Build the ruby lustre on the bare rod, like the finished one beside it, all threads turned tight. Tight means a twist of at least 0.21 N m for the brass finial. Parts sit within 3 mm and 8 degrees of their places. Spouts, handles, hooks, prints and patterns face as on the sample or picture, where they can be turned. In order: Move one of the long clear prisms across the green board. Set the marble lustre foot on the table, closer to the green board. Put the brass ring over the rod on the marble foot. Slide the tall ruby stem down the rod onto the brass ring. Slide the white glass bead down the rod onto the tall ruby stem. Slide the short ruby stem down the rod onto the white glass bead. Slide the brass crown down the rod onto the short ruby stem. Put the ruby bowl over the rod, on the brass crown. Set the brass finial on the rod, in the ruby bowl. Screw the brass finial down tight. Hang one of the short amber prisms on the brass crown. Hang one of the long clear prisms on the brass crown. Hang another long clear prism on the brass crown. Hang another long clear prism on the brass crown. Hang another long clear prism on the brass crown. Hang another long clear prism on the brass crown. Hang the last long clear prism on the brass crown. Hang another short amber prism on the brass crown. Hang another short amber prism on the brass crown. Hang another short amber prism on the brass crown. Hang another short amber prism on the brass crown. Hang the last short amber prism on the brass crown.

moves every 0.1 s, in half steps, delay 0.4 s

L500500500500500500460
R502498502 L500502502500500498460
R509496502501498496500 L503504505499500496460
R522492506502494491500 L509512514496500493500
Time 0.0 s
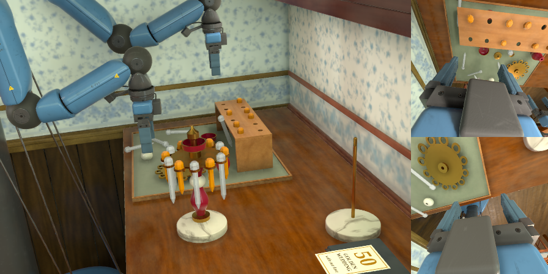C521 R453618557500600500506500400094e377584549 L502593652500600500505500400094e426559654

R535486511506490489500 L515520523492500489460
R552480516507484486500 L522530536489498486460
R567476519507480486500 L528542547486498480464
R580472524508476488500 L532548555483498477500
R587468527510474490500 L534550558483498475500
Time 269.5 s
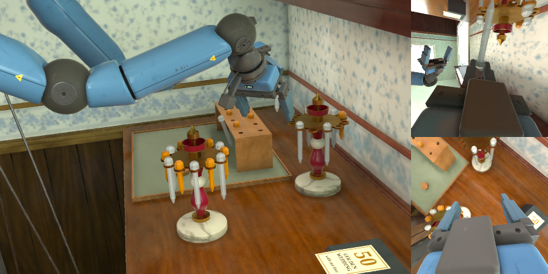C521 R529583500528584547586500450094e436547456 L544575558554529421584490553020e444575565

L505516497496494501500
L502514500
L500508500500500500500
hold
hold
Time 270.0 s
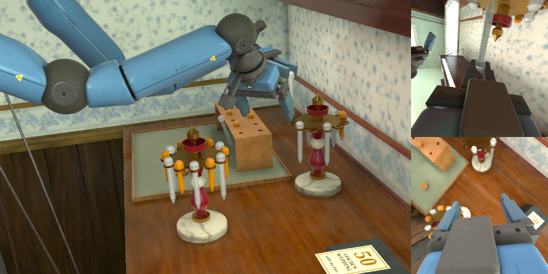C521 R529583500528584547586500450094e436547456 L552575555563518424577500564020e445575563

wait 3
L498502500
L500506500
L500510500
L500516500
L498530500
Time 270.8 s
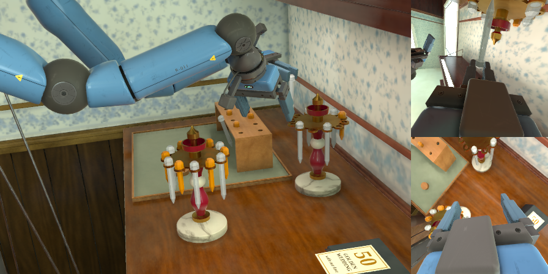C521 R529583500528584547586500450094e436547456 L552576555563518424577500564020e444576563

L498542500
L500554500
L500564500
L500566500
L500560500
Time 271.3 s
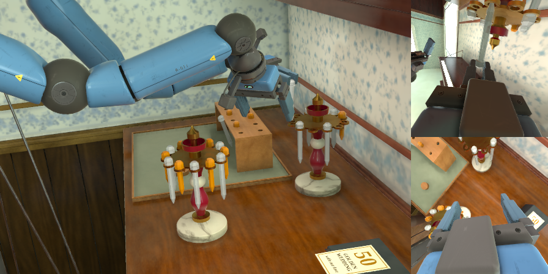C521 R529583500528584547586500450094e436547456 L552581555563518424577500564020e444576563

L498548500
L498534500
L500518500
L500506500500500498510
L500500500500500498505
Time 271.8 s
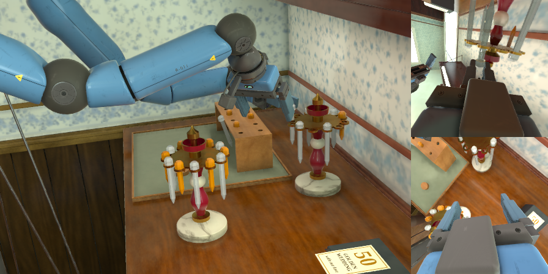C521 R529583500528584547586500450094e436547456 L552598555563517424577500564020e445575563

hold
hold
hold
hold
hold
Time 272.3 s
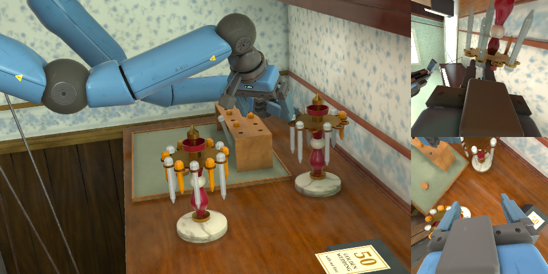C521 R529583500528584547586500450094e436547456 L552603555563517424577500564020e446574564

hold
R501502496500498500500 L495498505
R504506491500496500500 L490498510
R507512482500494500500 L483496518502500500500
R509518474500492500500 L478496525506500499500
R510518469500490500500 L473498528511502496500
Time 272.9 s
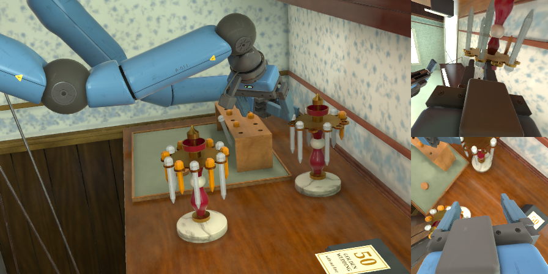C521 R529583500527584547587500450094e436547456 L552603555563517424577500564025e446574564

R509518472500490500500 L469502531517504494500
R506514478500494500500 L469504529525506491500
R503508487500496500500 L471508528531506490511
R501504496 L472510524533506489500
L474510524532506487500
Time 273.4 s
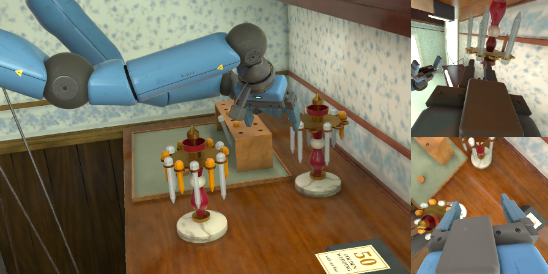C521 R531587494524584549590500457094e438544453 L546603562563521425577494563025e442576565

L474510524534508487500
L474510524534508487500
L474510524534506487500
L474512524534506489500
L474510524534508489500
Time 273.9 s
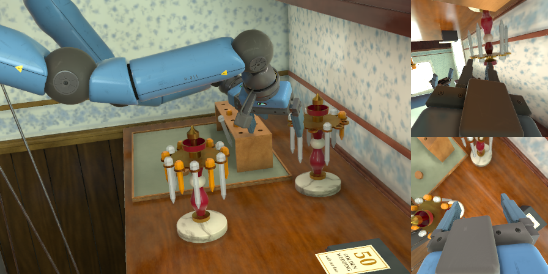C521 R532589491522584549591500459094e440541451 L539605569562535430579468553036e437579565

L477510525532508487500
L477510525532506487500
L475510526534506489500
L475510526534506489500
L477508525534506487500
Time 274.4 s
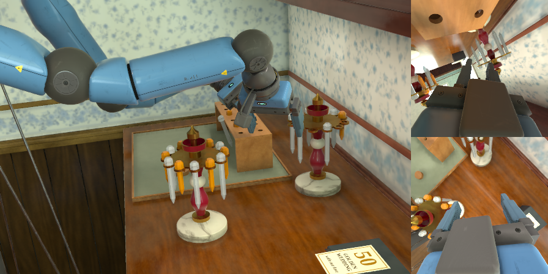C521 R532589491522584549591500459094e440542451 L531608576562550440576444532036e432582563

L477508525534506487500
L475508526534508487500
L475508526534508489500
L477508527534506489500
L477508527534506487500
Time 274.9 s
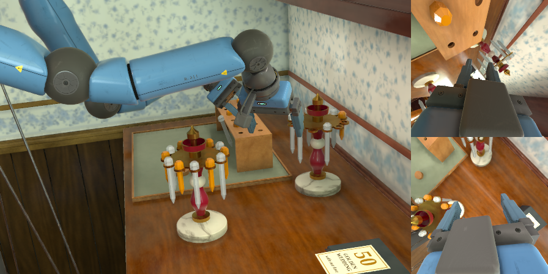C521 R532589491522584549591500459094e440542451 L525611583566560454569428507036e425584560

L477508525532506487500
L477506525532506487500
L475506528534506487500
L475506528534506489500
L477506525534506489500
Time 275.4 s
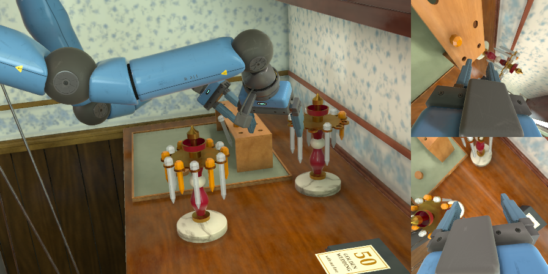C521 R532589491522584549591500459094e440542451 L518613591571564470560423478036e418587556

L477506525534506487500
L477506525534506487500
L477504527534506487500
L477506525534506487500
L477506525534506489500
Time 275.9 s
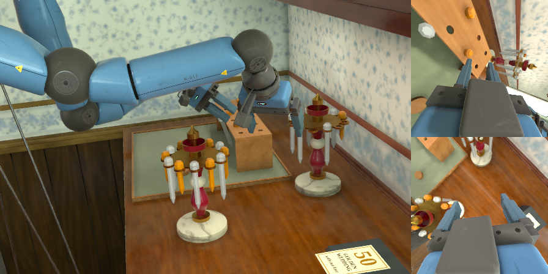C521 R532589491522584549591500459094e440542451 L511615598577562486549429449036e411589550

L477504525534506489500
L477504525534508487500
L477502525534508487500
L475504526534506487500
L476504523534506487500
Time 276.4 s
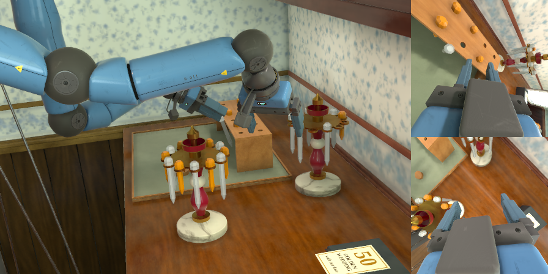C521 R532589491522584549591500459094e440542451 L505617606584555501537445425036e405590545

L476502523534506489500
L476502523534506489500
L476502523534506487500
L478502523532506487500
L482502520527504491500
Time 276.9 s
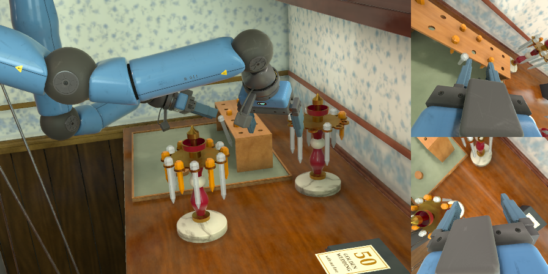C521 R532589491522584549591500459094e440542451 L498618613590542511525468409036e401590540

L485502515521504494500
L489502508515504495500
L493500506509502496500
hold
hold
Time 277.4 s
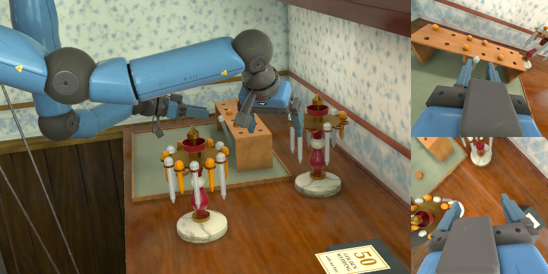C521 R532589491522584549591500459094e440542451 L493618618595528516518493402036e400590539

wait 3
L506502501
L515504501
L529506504
L540510506
L542512506
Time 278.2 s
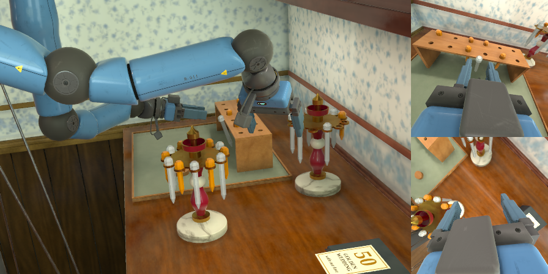C521 R532589491522584549591500459094e440542451 L491619620596525516517499401036e400590539

L538510507
L529508504
L521504504
L513502502
L506500501
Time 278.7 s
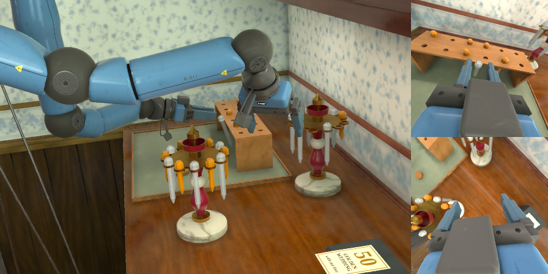C521 R532589491522584549591500459094e440542451 L500621621596525516517499401036e403590544

L502500500
hold
L500500500502500500471
hold
hold
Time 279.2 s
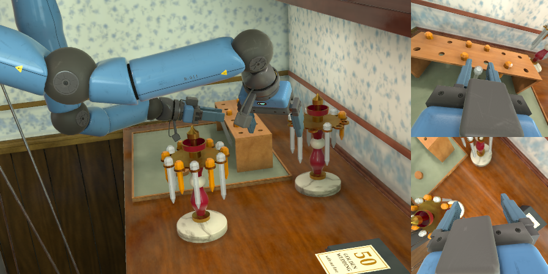C521 R532589491522584549591500459094e440542451 L505622622596525516517499401036e406590547

hold
hold
hold
hold
hold
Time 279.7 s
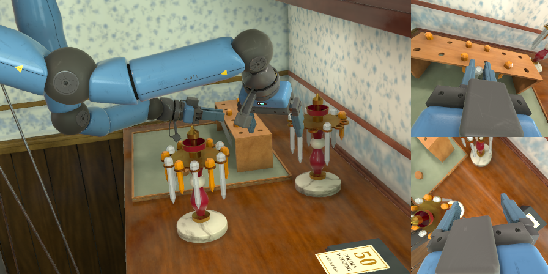C521 R532589491522584549591500459094e440542451 L506622622596524516517500401020e406590547

L498496498
L494494499
L487488498
L483480497
L479472496
L474470495
L474464493
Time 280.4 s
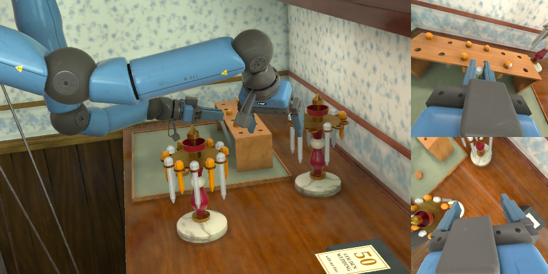C521 R532589491522584549591500459094e440542451 L505622621596525516517500401019e405590547

L478460490500500500500
L486452482498498502500
L497444474498498502500
L507434464499496504500
L516426456499494506500
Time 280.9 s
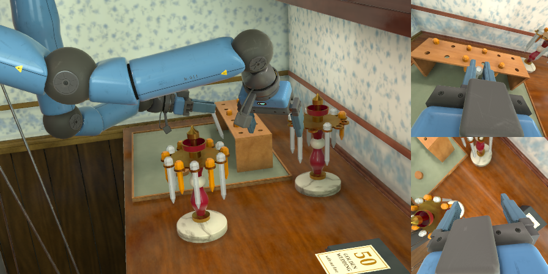C521 R532589491522584549591500459094e440542451 L498613620595525517517500401019e402590542

L523420451497494507500
L526422448497494507500
L537430450497494507500
L550442453497496507500
L565456458497496507500
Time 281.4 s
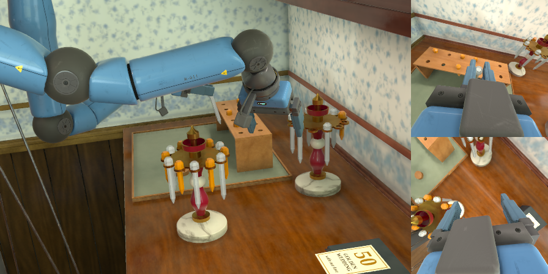C521 R532589491522584549591500459094e440542451 L499596611593530520521499402019e398590536

R500500500 L578468462497496507500
L589480464499496506500
L595486464499496506500
L597488464497496507500
L595488464497494507500
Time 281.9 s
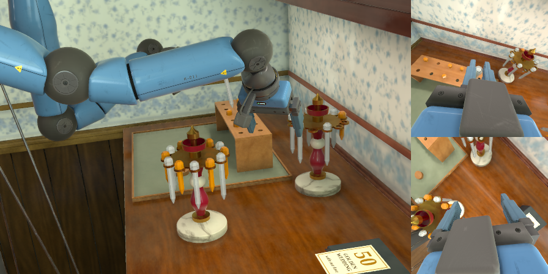C521 R532589491522584549591500459094e440542451 L513580597590537524527499404019e400590539

L595488466499494506500
L595488466499496506500
L595488464499496504500
L595488464499496504500
L595488464497496507500
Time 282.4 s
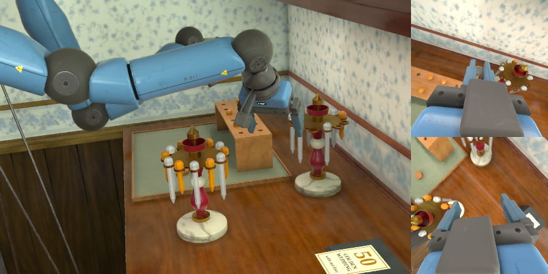C521 R532589491522584549591500459094e440542451 L540576588586542528532499405019e420588547

L590488463497496507500
L585490458499492504500
L578492453499490504500
L567494450498488502500
L558498443500484500500
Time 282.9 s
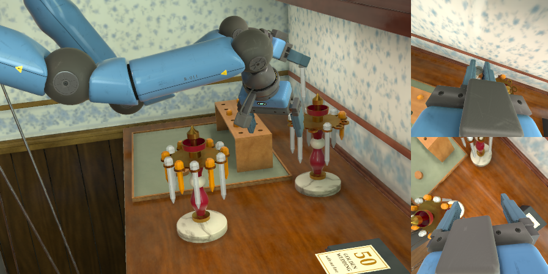C521 R532589491522584549591500459094e440542451 L567573578582548531536500407019e444579548

L545500440500482500500
L528500439500480500500
L510502441500480500500
L495504446500482500500
L483508457500486500500
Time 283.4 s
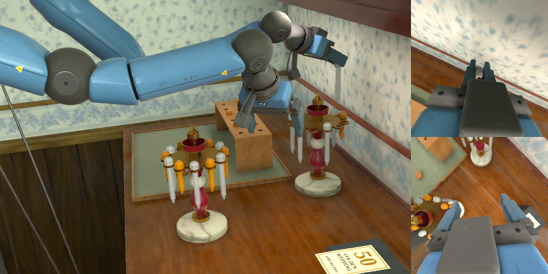C521 R532589491522584549591500459094e440542451 L587572563577549541547500412019e463565541

L477514466498488500500
L479516478498490500500
L487516486
L495514495
L500508498
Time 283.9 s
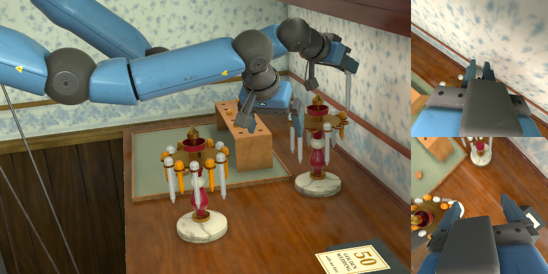C521 R532589491522584549591500459094e440542451 L587573549569550553561500421019e469559530

L500504500
hold
hold
hold
hold
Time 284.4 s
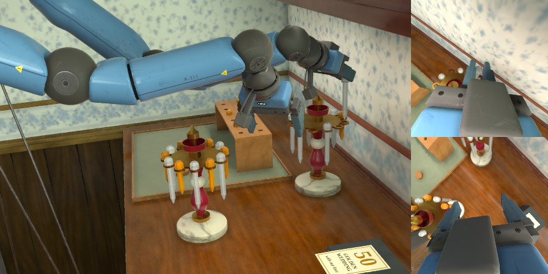C521 R532589491522584549591500459094e440542451 L585577546567550555564500423019e468560528

L498500500
L498504500
L500510500502498500500
L500516500
L500528500500500500500
L500542500
L498556502
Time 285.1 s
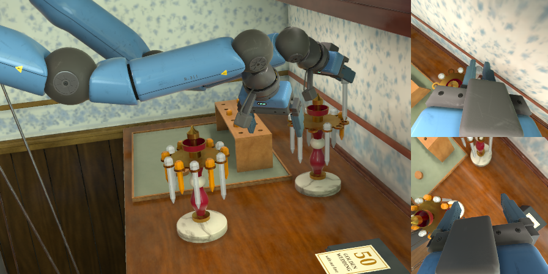C521 R532589491522584549591500459094e440542451 L585578546567550555564500423019e467560528

L498564500
L498564500
L500560500
L500548500
L500532502
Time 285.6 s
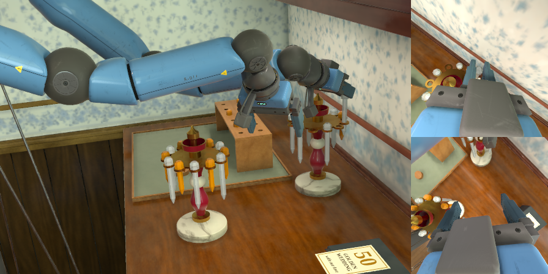C521 R532589491522584549591500459094e440542451 L585589546567550556564500423019e467560528

L500516502
L500506502500500500510
L500502502500500500506
hold
hold
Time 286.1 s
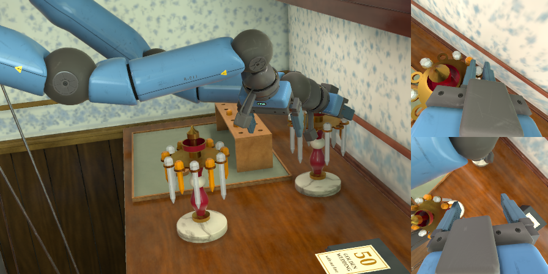C521 R532589491522584549591500459094e440542451 L585603546567550556564500423019e468559527

hold
hold
hold
hold
hold
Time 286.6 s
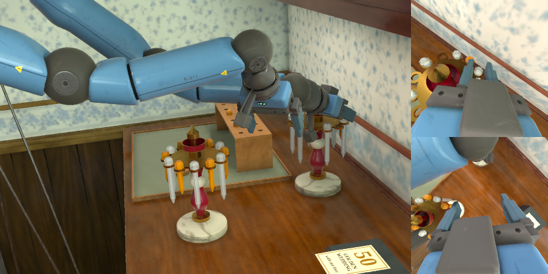C521 R532589491522584549591500459094e440542451 L585603546567550556564500423026e468559528

hold
hold
hold
L495496495
L490492492
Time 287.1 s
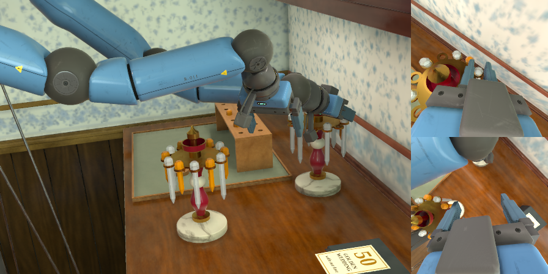C521 R532589491522584549591500459094e440542451 L585603546567550556564500423025e468559528

L486484491
L482472493
L484460503
L488450519500498500511
L490444539
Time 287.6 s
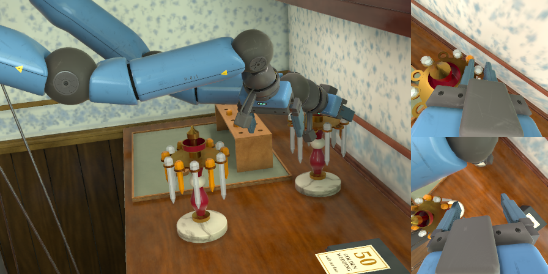C521 R532589491522584549591500459094e440542451 L584602545566550556564500423025e467560527

L491442555498498502500
L481452569498496502500
L468462576
L452478577500496500500
L439492574
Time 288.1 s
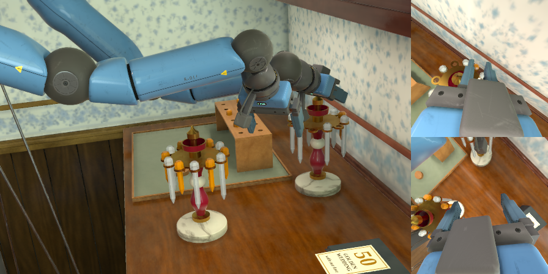C521 R532589491522584549591500459094e440542451 L580589550566550556565500424033e462565529

L430504567500496500500
L425512562500496500500
L420518559500496500500
L417524554500496500500
L415530546502496500500
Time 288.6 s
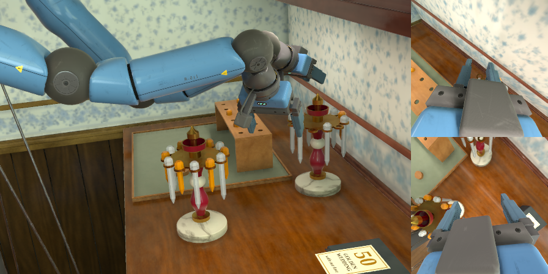C521 R532589491522584549591500459094e440542451 L568583571564551557567500426036e455572538

L417534541502496500500
L417538535
L416544529500496500500
L417550525
L418556521502498498500
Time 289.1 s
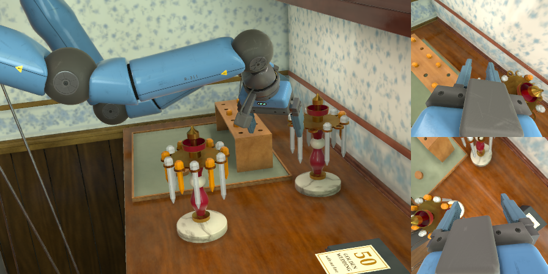C521 R532589491522584549591500459094e440542451 L545589585562551560569500428036e435583543

L422558516502498498500
L427556515
L439548510502498500500
L451540508
L466528505
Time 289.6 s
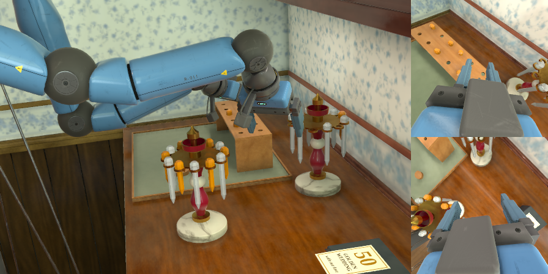C521 R532589491522584549591500459094e440542451 L522603593561550561571500429036e412590542

L480516502
L492508502
hold
L500500500
hold
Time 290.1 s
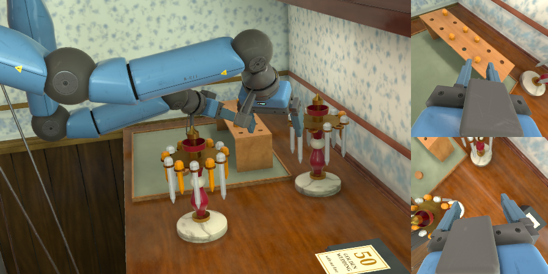C521 R532589491522584549591500459094e440542451 L509614595561550562571500430036e396590539

hold
L505502503
L510508510
L518514519
L524520526
L526522529
L526520525
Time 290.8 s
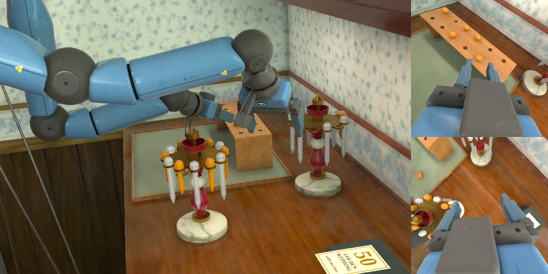C521 R532589491522584549591500459094e440542451 L508615595561550562572500430036e396590539

L520516520
L513510514
L506506509
L503502505
hold
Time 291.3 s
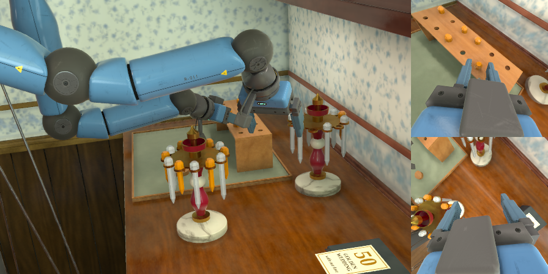C521 R532589491522584549591500459094e440542451 L515621602560550562572500430036e403590541

L500500500
L500500500500500500471
hold
hold
hold
hold
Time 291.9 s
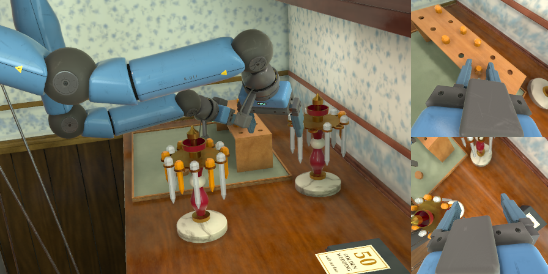C521 R532589491522584549591500459094e440542451 L517622604561550562572500430036e406590542

hold
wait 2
L500492500
L500484498
L500468498
L500454500
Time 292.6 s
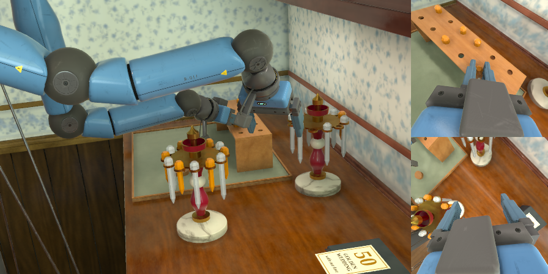C521 R532589491522584549591500459094e440542451 L517622604561550562572500430019e406590542

L500438500
L500428498
L504426489
L512432479500502500500
L521440463500504500500
